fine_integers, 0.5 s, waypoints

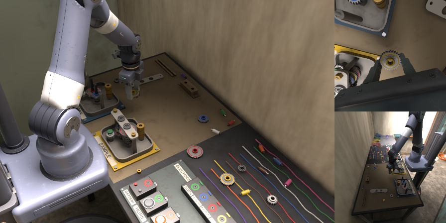R 405 207 101, 1 0 -100, 84 54 0, 47. Base. Camera -48 -752 939, 40 63 -67, 85 -53 1
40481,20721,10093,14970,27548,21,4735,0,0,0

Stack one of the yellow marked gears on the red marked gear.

29586,36426,14555,14544,27838,77,3741,-8,-10,0
